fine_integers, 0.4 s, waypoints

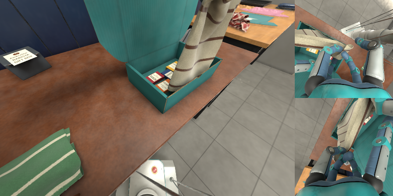R 464 -201 287, 7 5 -100, 87 49 9, 1, tips 0 -2 118, 96 0 109, 0 12 123, 16 0 91. L 365 -111 277, -27 -22 -94, -86 -38 34, 62, tips 0 43 123, 13 0 123, 0 -32 123, 0 0 117. Base. Head 0 52. Camera 152 0 287, 61 0 -79, 0 -100 0
46429,-20111,28727,15596,26826,1234,58,0,-162,11839,9579,0,10898,0,1237,12251,1573,0,9149,36480,-11102,27652,23564,-15037,-1607,6170,0,4320,12342,1333,0,12292,0,-3190,12322,-11,0,11664,0,0,0,10,9082

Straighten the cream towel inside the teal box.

46660,-19560,28785,15081,27057,1301,0,0,297,11550,9694,0,10776,0,546,11911,1561,0,9154,36059,-11467,27507,25592,-15315,-792,6188,0,4253,12343,511,0,11858,0,-3146,12296,466,0,11357,-26,0,0,7,9082
